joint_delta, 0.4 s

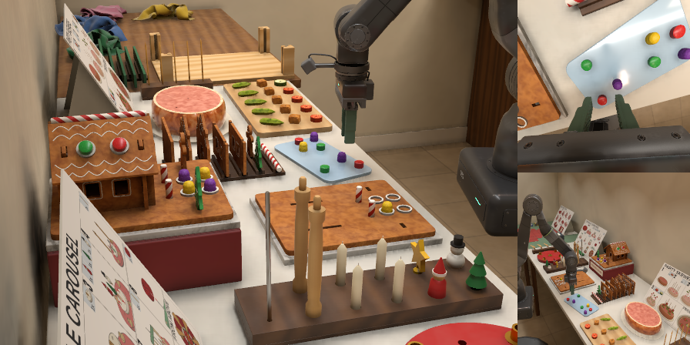R joints 1 29 111 1 40 -4, 418 -67 81, 0 1 -100, 5 -100 -1, 34. Torso joints 435. Base. Camera 562 1266 580, 3 -91 -40, -100 -3 0

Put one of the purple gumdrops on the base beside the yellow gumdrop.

R539531488493481481500 B500500500
